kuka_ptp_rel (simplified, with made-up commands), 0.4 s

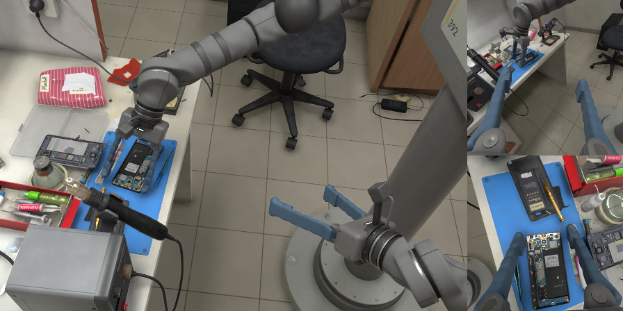R joints 59 0 -53 30 -135 59 -68, 758 -2 32, 36 40 -84, 90 -40 19, 81. L joints -17 43 11 133 105 -67 135, 416 202 228, 48 -77 -42, -87 -35 -36, 124. Camera 642 621 961, -12 -58 -80, -99 12 6

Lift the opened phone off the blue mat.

R: PTP_REL {A1 0.17, A2 2.66, A3 1.55, A4 -1.42, A5 5.28, A6 5.61, A7 -5.63}
R: GRIP(80.0)
